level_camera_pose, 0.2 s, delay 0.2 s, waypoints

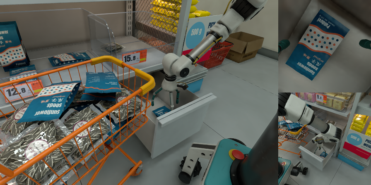R 189 629 736, 6 100 3, -80 6 -60, 158, tips 0 -85 200, 74 43 200, -74 43 200. Base. Camera 835, 3 58 81, 100 -5 0
R547657434506600503420506440158t500500500i500500500m500500500 B500500500

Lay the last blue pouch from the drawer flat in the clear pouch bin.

R548665436507600504416508446158
